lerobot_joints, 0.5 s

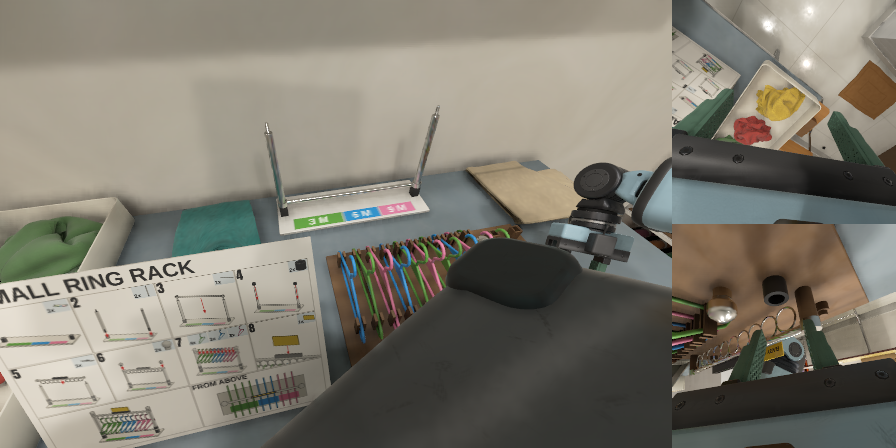R joints 116 118 -112 97 111 -101 -149, 109 -572 79, -38 55 -74, -82 -57 0, 44. L joints 48 124 12 106 132 -107 21, 314 443 461, 0 0 -100, 0 100 0, 110. Torso joints 376. Base. Head -37 47. Camera 189 -48 537, 54 -41 -73, -61 -80 0
{"right_j1.pos": 115.5, "right_j2.pos": 117.7, "right_j3.pos": -111.6, "right_j4.pos": 96.9, "right_j5.pos": 111.4, "right_j6.pos": -100.7, "right_j7.pos": -148.9, "right_grip.pos": 40, "left_j1.pos": 47.5, "left_j2.pos": 124.0, "left_j3.pos": 11.8, "left_j4.pos": 106.0, "left_j5.pos": 132.1, "left_j6.pos": -107.4, "left_j7.pos": 20.8, "left_grip.pos": 100, "t1.pos": 375.8, "forward.pos": 0.0, "left.pos": 0.0, "turn_left.pos": 0.0, "pan.pos": -37.3, "tilt.pos": 46.9}

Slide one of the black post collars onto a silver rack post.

{"right_j1.pos": 115.7, "right_j2.pos": 112.8, "right_j3.pos": -120.6, "right_j4.pos": 92.6, "right_j5.pos": 112.1, "right_j6.pos": -92.5, "right_j7.pos": -152.4, "right_grip.pos": 40, "left_j1.pos": 47.6, "left_j2.pos": 124.0, "left_j3.pos": 11.8, "left_j4.pos": 106.1, "left_j5.pos": 132.0, "left_j6.pos": -107.5, "left_j7.pos": 20.8, "left_grip.pos": 100, "t1.pos": 375.8, "forward.pos": 0.0, "left.pos": 0.0, "turn_left.pos": 0.0, "pan.pos": -37.3, "tilt.pos": 46.9}
